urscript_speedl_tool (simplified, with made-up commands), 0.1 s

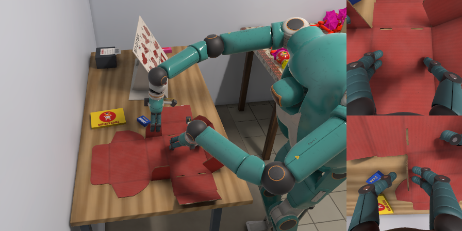R -81 857 1016, -9 100 0, 12 1 -99, 32, tips 0 -25 146, 12 24 147, -12 24 147. L 50 894 936, -12 82 56, 99 6 12, 89, tips 0 52 145, 12 -52 147, -12 -57 146. Base. Camera 915, 0 62 78, 100 0 0

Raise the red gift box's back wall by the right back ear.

right: speedl(in_tool([-0.012, 0.019, 0.000, 0.00, 0.00, 0.00]), a=5)
right: rq_move(212)
right: set_thumb([0.000, 0.000, 0.000])
right: set_index([0.000, 0.000, 0.000])
right: set_middle([0.000, 0.000, 0.000])
left: speedl(in_tool([0.000, 0.000, 0.000, 0.00, 0.00, 0.00]), a=5)
left: rq_move(75)
left: set_thumb([0.000, 0.000, 0.000])
left: set_index([0.000, 0.000, 0.000])
left: set_middle([0.000, 0.000, 0.000])
set_base([0.000, 0.000, 0.00])
